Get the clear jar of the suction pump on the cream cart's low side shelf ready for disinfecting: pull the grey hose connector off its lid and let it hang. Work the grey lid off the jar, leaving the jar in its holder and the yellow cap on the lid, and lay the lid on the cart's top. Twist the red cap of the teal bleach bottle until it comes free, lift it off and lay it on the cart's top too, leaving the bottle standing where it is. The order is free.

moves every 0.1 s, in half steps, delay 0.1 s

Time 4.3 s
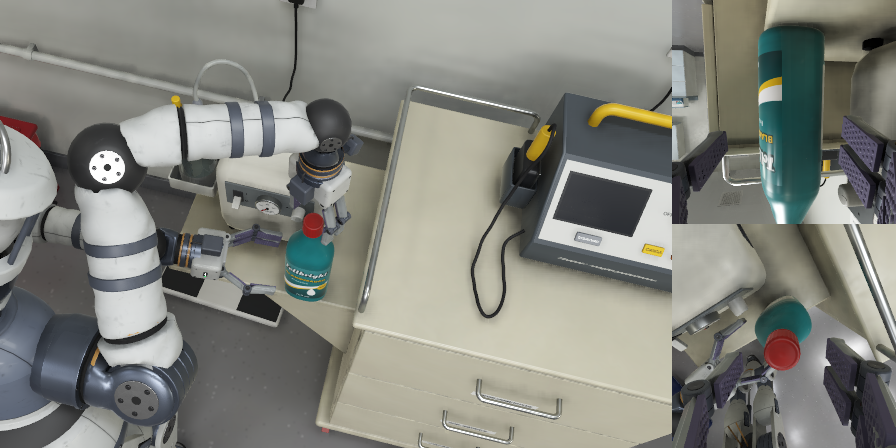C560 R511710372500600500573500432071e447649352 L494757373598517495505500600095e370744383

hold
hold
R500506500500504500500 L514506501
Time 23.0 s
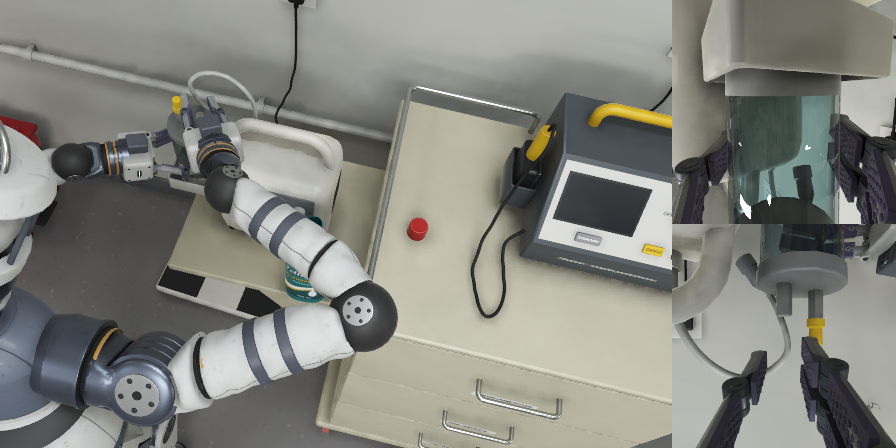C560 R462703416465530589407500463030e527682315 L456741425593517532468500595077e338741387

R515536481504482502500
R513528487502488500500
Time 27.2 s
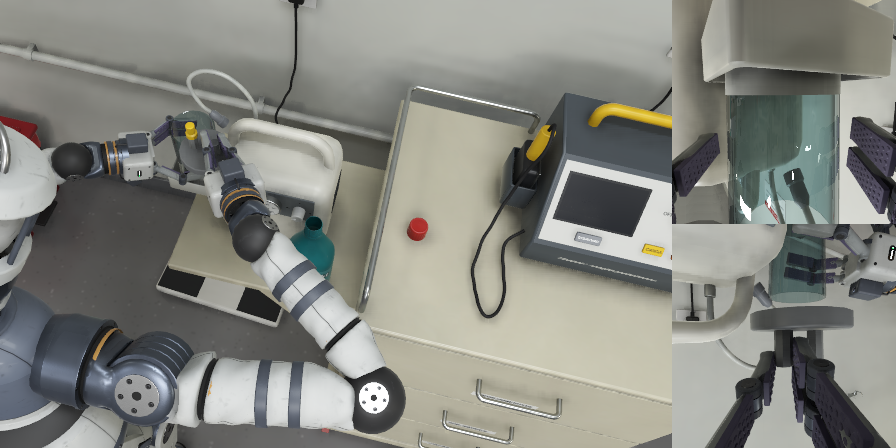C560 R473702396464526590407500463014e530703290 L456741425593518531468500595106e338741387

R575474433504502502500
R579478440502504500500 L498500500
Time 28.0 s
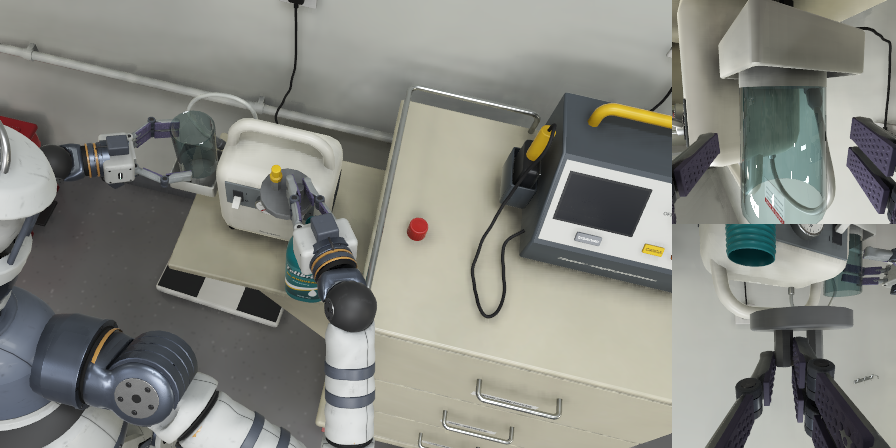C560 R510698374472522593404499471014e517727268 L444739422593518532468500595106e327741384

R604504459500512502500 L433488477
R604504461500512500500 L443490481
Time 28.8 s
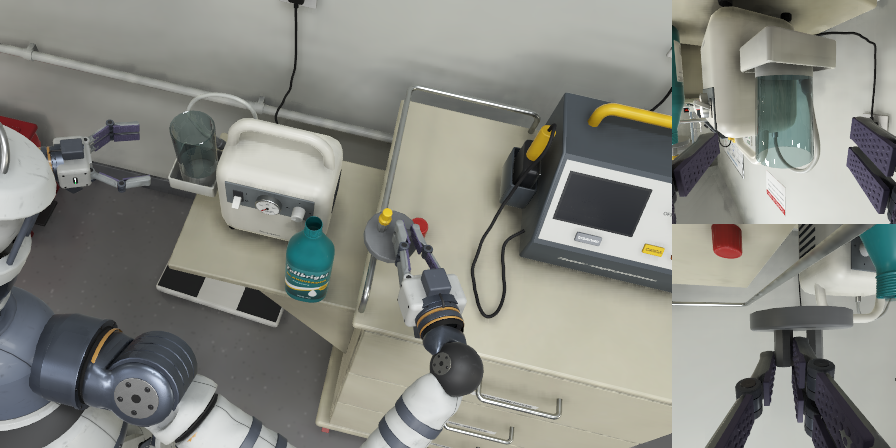C560 R552703357485522596401497485014e516727266 L430736417593518532468500595106e313737378

R567570475492512500500
R555580479492510500500 L500500500
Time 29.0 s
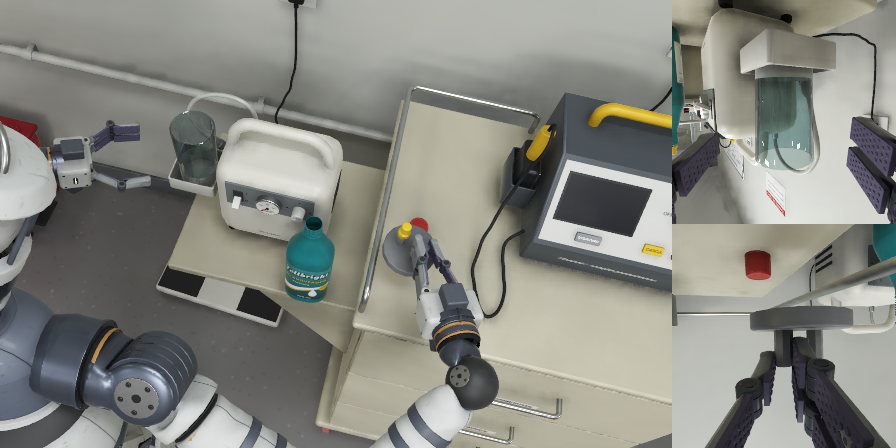C560 R560712354489525596401496490014e516728266 L430736417593518531468500595106e313737378

R541578484494508500500
R529570489494506500500
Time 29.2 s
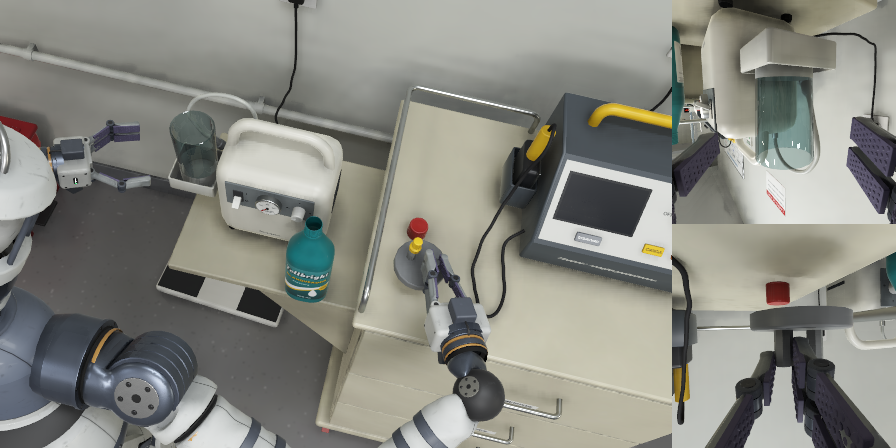C560 R564720352491527596400496492014e515729266 L430736417593518531468500595106e313737378

R514552495
R504536498
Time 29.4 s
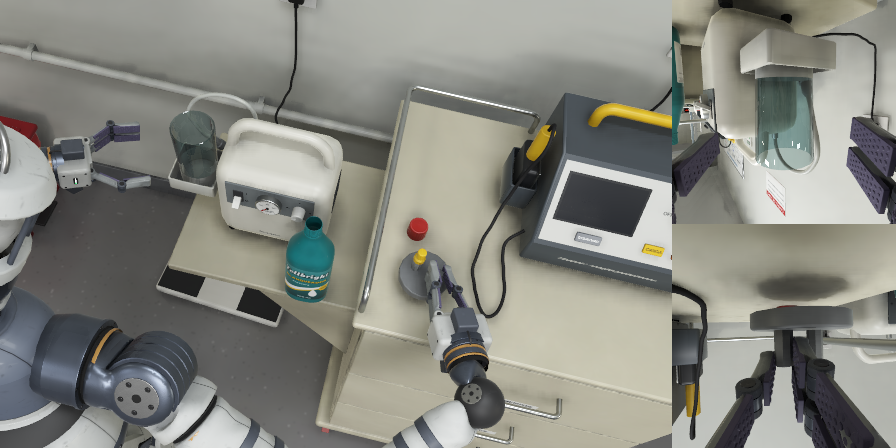C560 R565724352492528596400496493014e514731265 L430736417593518531468500595106e313737378

R500522500
R500514500500500500517e496512504
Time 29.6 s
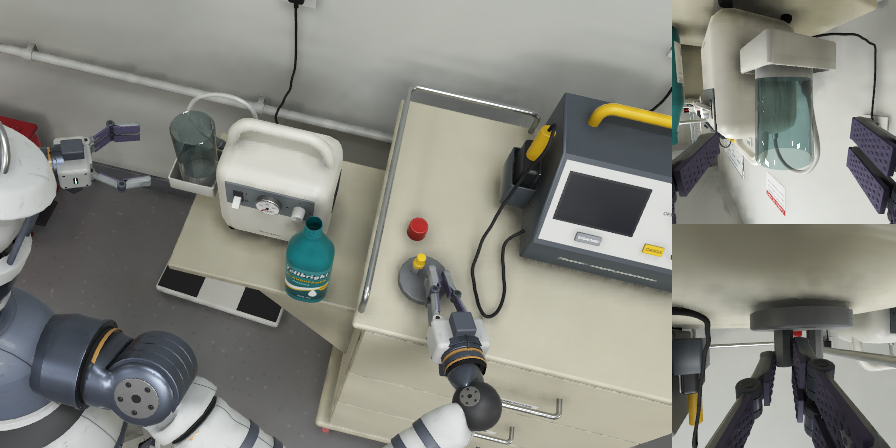C560 R565727352492528596400496493014e514731265 L430736417593518531468500595106e313737378

R500508500
hold
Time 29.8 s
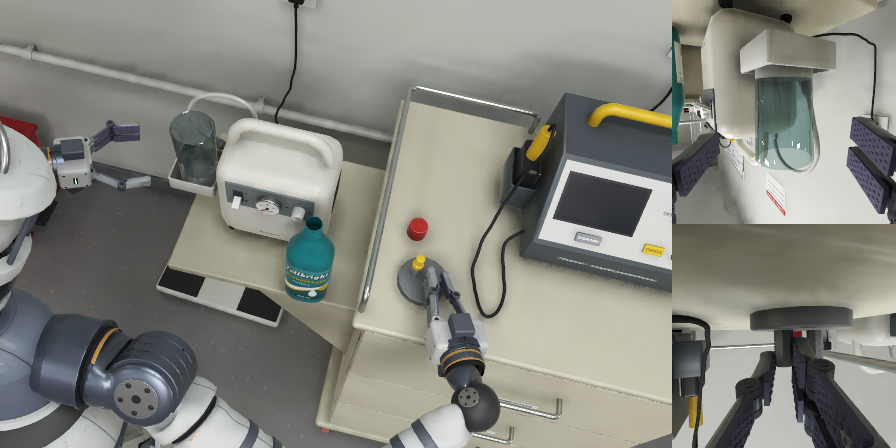C560 R565727352492527596400496493014e513733266 L430736417593518531468500595106e313737378

hold
hold
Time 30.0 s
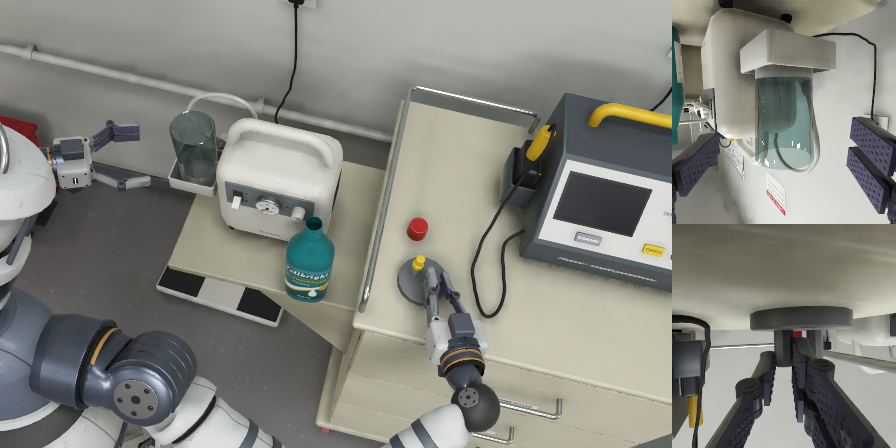C560 R565728352492528596400496493020e513733266 L430737417593518531468500595106e313737378

hold
hold
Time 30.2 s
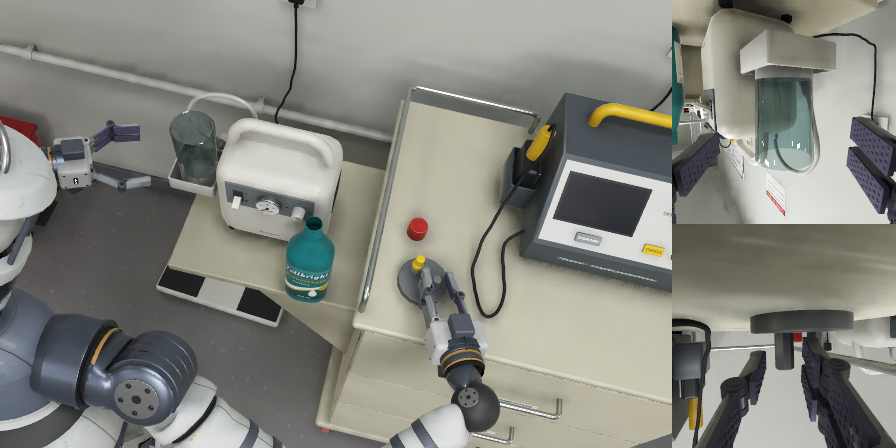C560 R565728352492528596400496493031e513733266 L430736417593518531468500595106e313737378

hold
R500498492
R501494482
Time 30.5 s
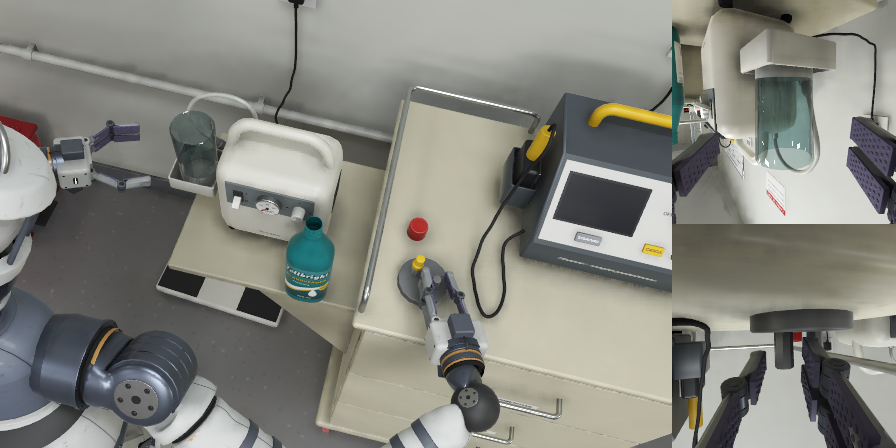C560 R565728352492528596400496493031e513733266 L430736417593518531468500595106e313737378

R503488468
R504478456
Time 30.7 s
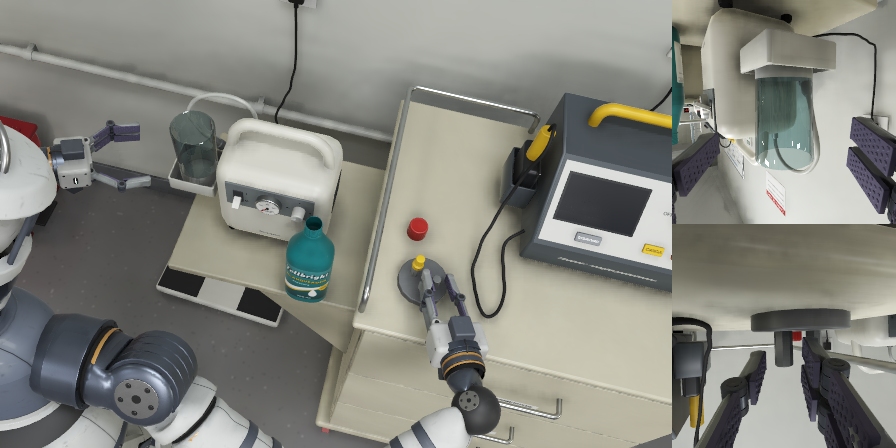C560 R565727348492528596400496493031e513732265 L430736417593518531468500595106e313737378

R505464444
R505450438
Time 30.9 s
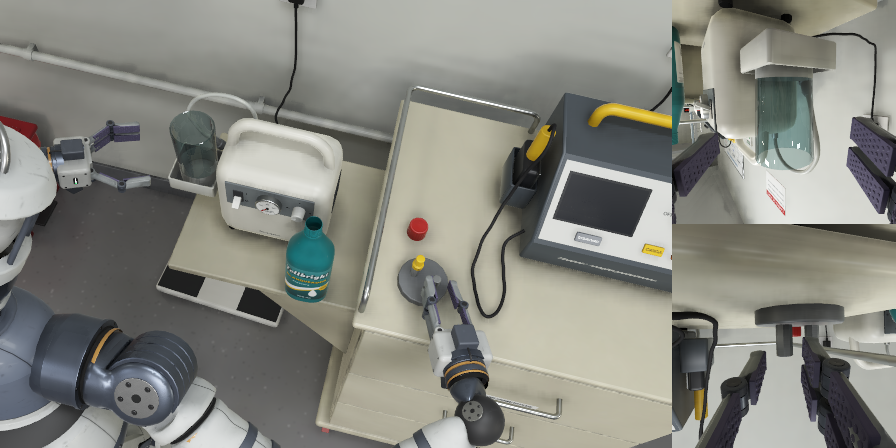C560 R566724344492528596400496493031e512731263 L430736417593518531468500595106e313737378

R507444440
R504444446
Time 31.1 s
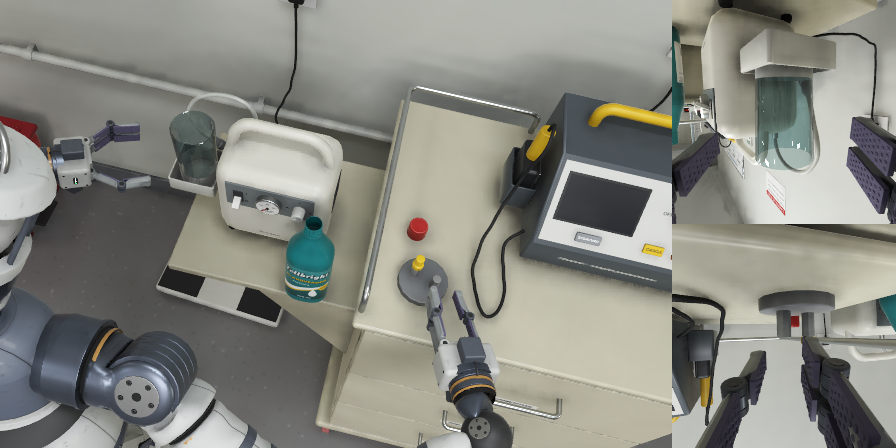C560 R566719337492528596400496493031e512729261 L430736417593518531468500595106e313737378

R504456460
R501470474
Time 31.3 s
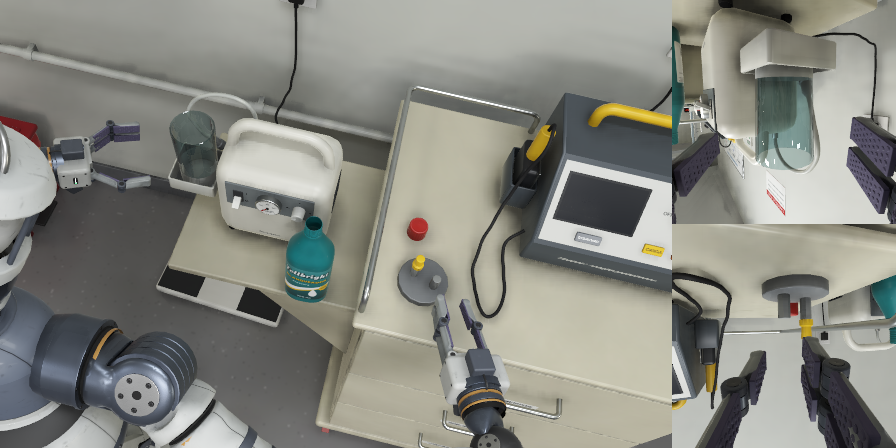C560 R567713332492528596400496493031e513726260 L430736417593518531468500595106e313737378

R500484490e504500506
R500494498e504500504
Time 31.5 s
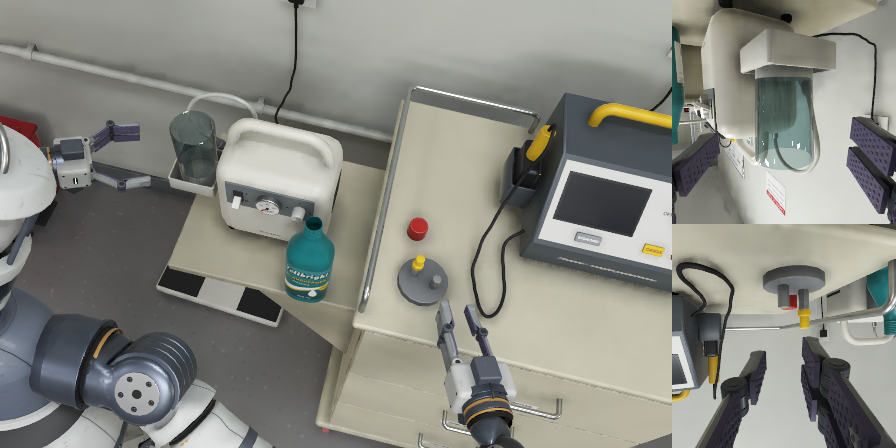C560 R567711329492528596400496493031e513726261 L430736417593518531468500595106e313737378

Re504500504
hold
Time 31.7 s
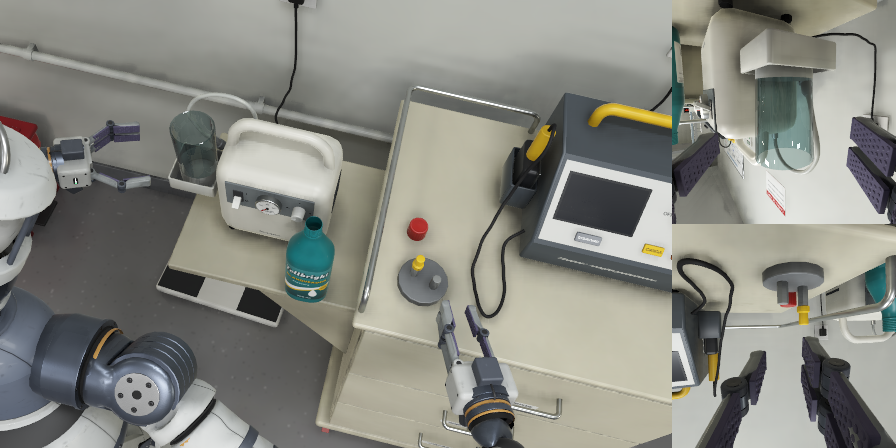C560 R567710330492528596400496493031e513726261 L430736417593518531468500595106e313737378

hold
hold
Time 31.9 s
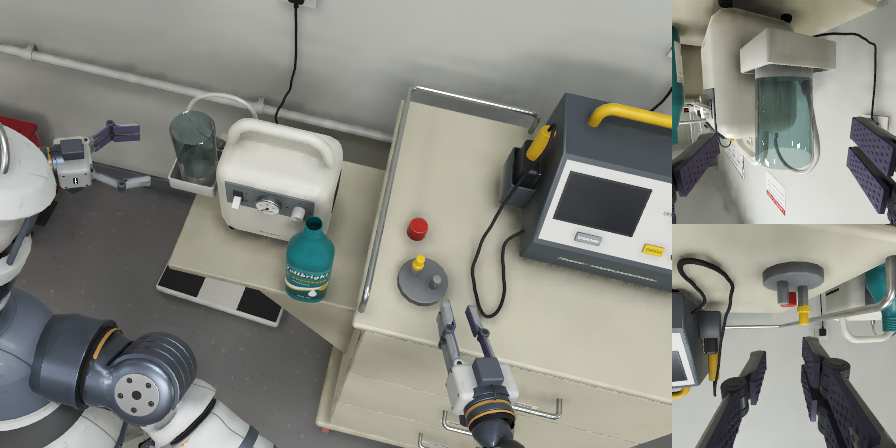C560 R567710329492528596400496493031e513726261 L430736417593518531468500595106e313737378

hold
hold
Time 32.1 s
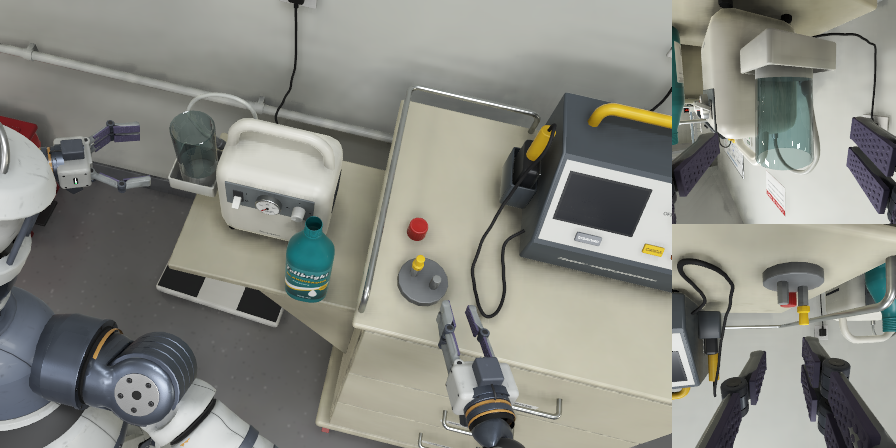C560 R567710330492528596400496493031e513726261 L430737417593518531468500595106e313737378

hold
hold
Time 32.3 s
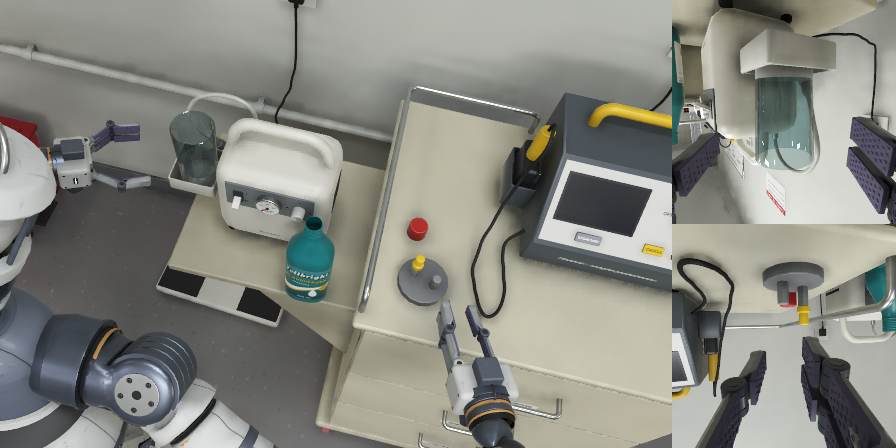C560 R567710330492528596400496493031e513726261 L430736417593518531468500595106e313737378

hold
hold
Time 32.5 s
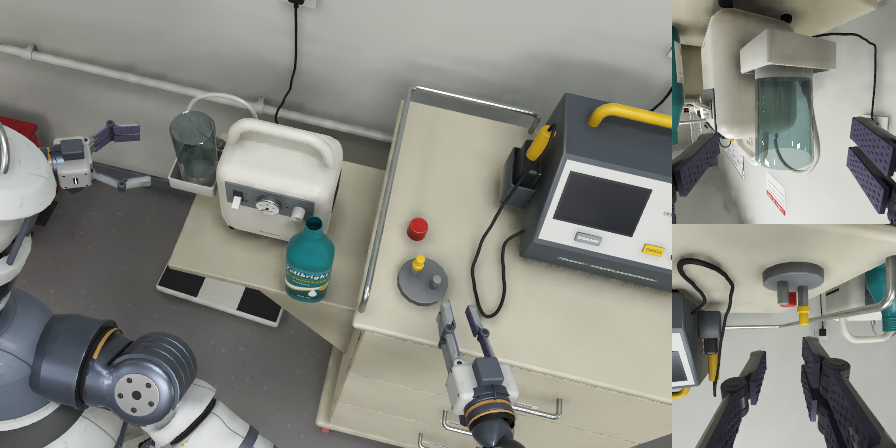C560 R567710330492528596400496493031e513726261 L430736417593518531468500595106e313737378

hold
hold
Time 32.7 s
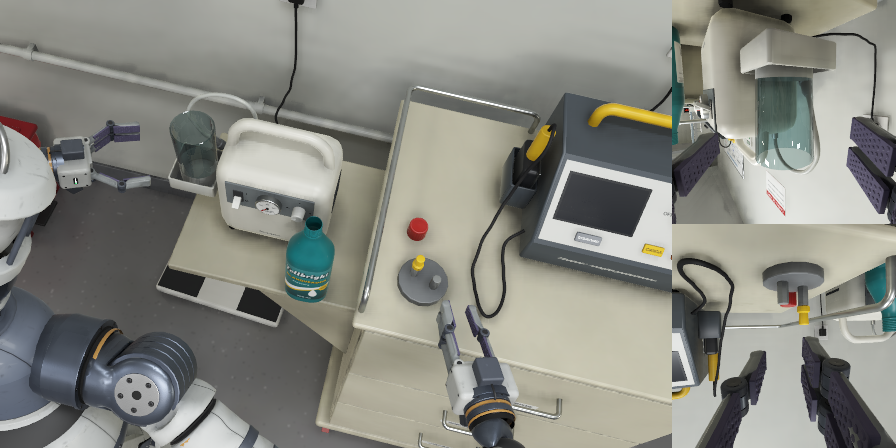C560 R567710330492528596400496493031e513726261 L430736417593518531468500595106e313737378

done
